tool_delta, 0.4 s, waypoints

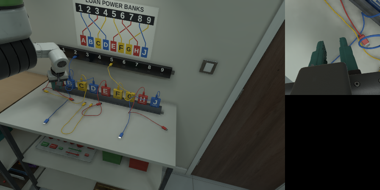R -454 567 794, -32 92 23, 78 13 61, 27. Base. Camera 1549, 7 58 81, 99 -13 0

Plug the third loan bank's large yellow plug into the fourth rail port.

R565465562496494443500 B500500500
